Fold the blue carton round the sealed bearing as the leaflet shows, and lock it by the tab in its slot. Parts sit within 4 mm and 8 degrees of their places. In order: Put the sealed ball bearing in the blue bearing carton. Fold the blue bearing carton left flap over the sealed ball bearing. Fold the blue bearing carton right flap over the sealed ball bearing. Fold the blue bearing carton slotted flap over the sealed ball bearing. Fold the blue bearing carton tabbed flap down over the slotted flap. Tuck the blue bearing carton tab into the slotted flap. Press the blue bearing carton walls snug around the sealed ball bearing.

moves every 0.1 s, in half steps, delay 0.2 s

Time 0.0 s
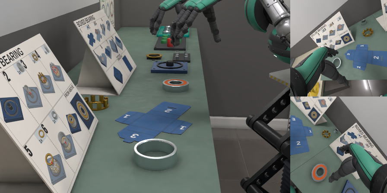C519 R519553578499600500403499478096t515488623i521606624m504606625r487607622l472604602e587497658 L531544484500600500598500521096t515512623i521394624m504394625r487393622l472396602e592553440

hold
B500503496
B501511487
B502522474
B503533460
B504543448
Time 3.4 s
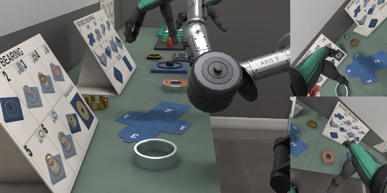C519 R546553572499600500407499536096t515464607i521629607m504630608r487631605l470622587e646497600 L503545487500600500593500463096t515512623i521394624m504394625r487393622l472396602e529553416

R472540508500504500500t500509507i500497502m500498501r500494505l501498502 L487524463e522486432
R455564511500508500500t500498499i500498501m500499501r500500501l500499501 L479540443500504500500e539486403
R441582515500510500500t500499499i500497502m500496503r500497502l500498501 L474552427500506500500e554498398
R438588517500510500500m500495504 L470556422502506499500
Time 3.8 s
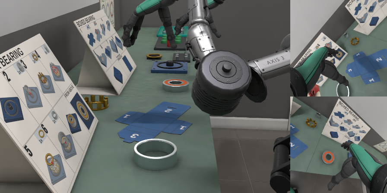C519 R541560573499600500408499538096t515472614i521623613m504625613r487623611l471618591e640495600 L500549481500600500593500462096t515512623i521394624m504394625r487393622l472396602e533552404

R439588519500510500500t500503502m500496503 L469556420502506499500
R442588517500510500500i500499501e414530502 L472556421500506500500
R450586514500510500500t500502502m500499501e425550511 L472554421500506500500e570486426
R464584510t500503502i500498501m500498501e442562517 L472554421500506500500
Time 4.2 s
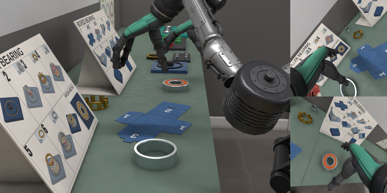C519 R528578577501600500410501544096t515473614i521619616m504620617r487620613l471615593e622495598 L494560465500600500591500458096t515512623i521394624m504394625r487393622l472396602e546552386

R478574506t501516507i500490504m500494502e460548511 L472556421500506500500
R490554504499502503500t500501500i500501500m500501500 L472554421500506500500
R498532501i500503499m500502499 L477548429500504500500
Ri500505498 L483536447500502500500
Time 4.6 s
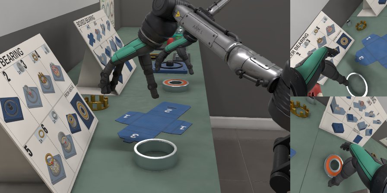C519 R523593579501600500412501547096t515482619i521613619m504616619r487619613l471616593e613504600 L488572450500600500589500454096t515512623i521394624m504394625r487393622l472396602e560543373

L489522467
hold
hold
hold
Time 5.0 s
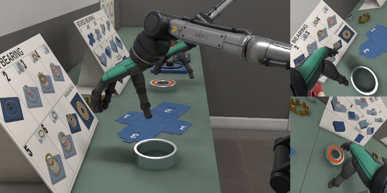C519 R523595579500600500412500548096t515476616i521618617m504619617r487619613l471616593e612505600 L485577442500600500588500453096t515512623i521394624m504394625r487393622l472396602e565534370

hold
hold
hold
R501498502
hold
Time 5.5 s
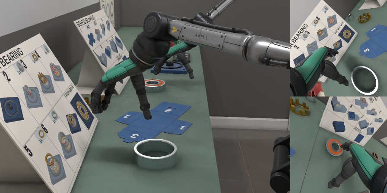C519 R523595579500600500412500548096t515476616i521618617m504619617r487619613l471616593e612505600 L485577442500600500588500453096t515512623i521394624m504394625r487393622l472396602e565534370

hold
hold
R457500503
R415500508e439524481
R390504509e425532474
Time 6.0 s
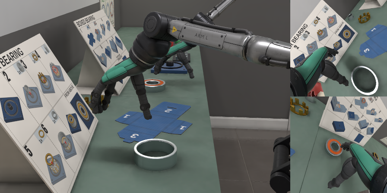C519 R523594579500600500412500548096t515476616i521618617m504619617r487619613l471615593e610505600 L485577442500600500588500453096t515512623i521394624m504394625r487393622l472396602e565534370

R400510510e430530470
R433522506e446524474
R471534502 L502498499
R496544500
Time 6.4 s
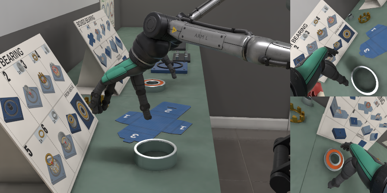C519 R502596581501600500412501548096t515476616i521618617m504619617r487619614l471616593e597511594 L485577442500600500588500453096t515512623i521394624m504394625r487393622l472396602e565534370

R500540500
R498526501
hold
R500500500
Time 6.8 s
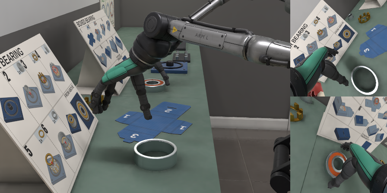C519 R501604581501600500412501548096t515476616i521618617m504619617r487619614l471616593e594515594 L485577442500600500588500453096t515512623i521394624m504394625r487393622l472396602e565534370

hold
hold
Rt500504503i500494504m500495504r500495504l500499502
Rt500511507i500488507m500489507r500490507l500494506
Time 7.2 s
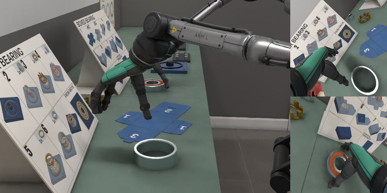C519 R501604581500600500412500548096t515476616i521618617m504619617r487619614l471616593e594515594 L485577442500600500588500453096t515512623i521394624m504394625r487393622l472396602e565534370

Rt500511506i500487507m500488507r500488507l501491507
Rt500509504i500487505m500487504r500487504l501489508
Rt500504501i500489502m500488501r500488502l500491506
Rt500508503i500501500m500501500r500497500l500495503
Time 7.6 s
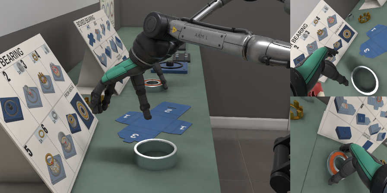C519 R501604581501600500412501548096t515484621i521606624m504608625r487608621l472608599e594515594 L485577442500600500588500453096t515512623i521394624m504394625r487393622l472396602e565534370

Rt501522505i500498501m500502500r500501500
Rt501539505i500488503m500497501
Rt502549501i499479503m500490501
Ri499477503m500490501
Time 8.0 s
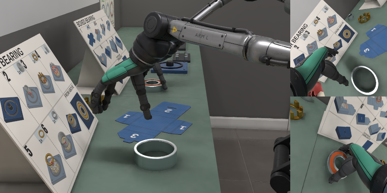C519 R502604581500600500412500548096t515490624i521602625m504604625r487602621l473599605e594515594 L485577442500600500588500453096t515512623i521394624m504394625r487393622l472396602e565534370

Rt502548498i499470503m500482500r500496500l499499500
Ri499469504m501480500r500492501l500498501
hold
Rt501547498r501493501
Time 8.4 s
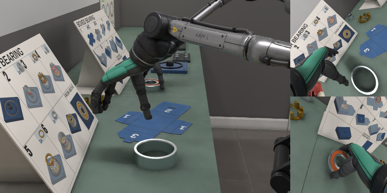C519 R501604581500600500412500548092t515496625i521602625m504604625r487602621l473597606e594515594 L485577442500600500588500453096t515512623i521394624m504394625r487393622l472396602e565534370

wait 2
R501500502
R501496502
hold
R500496500
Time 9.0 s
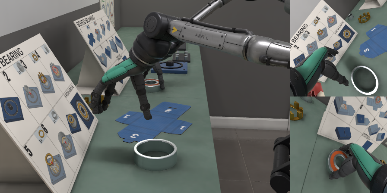C519 R501604581500600500412500548093t516495625i522602625m504603625r487601621l473596607e594514594 L485577442500600500588500453096t515512623i521394624m504394625r487393622l472396602e565534370

hold
hold
Rt499547498i498469503m501482500
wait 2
R500490500
R500484500
R500472500
R502462499
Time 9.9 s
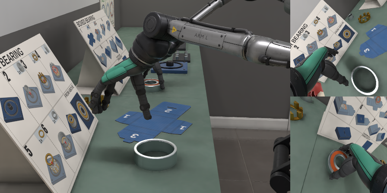C519 R501603581500600500412500548092t515495625i521601625m504603625r487601622l473596607e594514594 L485577442500600500588500453096t515512623i521394624m504394625r487393622l472396602e565534370

R502456499
R501452497
R499462498
R500474500
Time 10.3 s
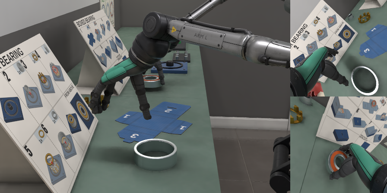C519 R501597582500600500412501548092t514495625i521601625m504603625r487601622l473596607e596511594 L485577442500600500588500453096t515512623i521394624m504394625r487393622l472396602e565534370

hold
R502490499
hold
hold
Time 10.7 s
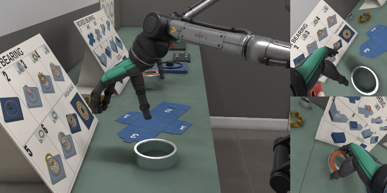C519 R501594582500600500412501548092t514495625i521601625m504603625r487601622l473596607e597510594 L485577442500600500588500453096t515512623i521394624m504394625r487393622l472396602e565534370

hold
hold
Rt501546499r501493501
R503494498
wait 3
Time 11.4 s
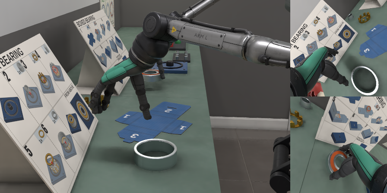C519 R501594581500600500412501548092t514494624i521601626m504602626r487600622l473596607e597510594 L485577442500600500588500453096t515512623i521394624m504394625r487393622l472396602e565534370

hold
R502490503
R507486515
R516478533503502501500
R526470550503506501500
R537462567500506500500
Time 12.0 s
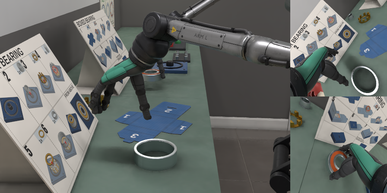C519 R502593583501600500412501548092t514494624i521601626m504602626r487600622l473596607e599509595 L485577442500600500588500453096t515512623i521394624m504394625r487393622l472396602e565534370

R549456580500508500500
R562452589500508500500
R574450593500510500500
R586454593502510499500
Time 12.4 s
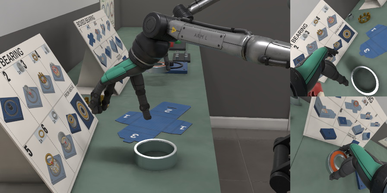C519 R510586597500600500415500552092t514494624i521600626m504602626r487600622l473596607e612508602 L485577442500600500588500453096t515512623i521394624m504394625r487393622l472396602e565534370

R596458586502508499500
R601466572502506499500e615530525
R601476553e610544519
R594486531e604560513
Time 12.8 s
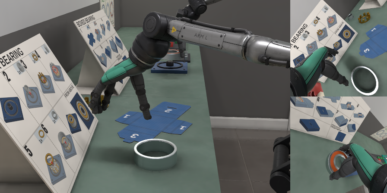C519 R531578617500600500418500558092t514494624i521600626m504602626r487600622l473596607e635512608 L485577442500600500588500453096t515512623i521394624m504394625r487393622l472396602e565534370

R583496512501498497500e590576508
R567502491501494497500e575590503
R552506477501490497500
R537506465502486499500e535598492
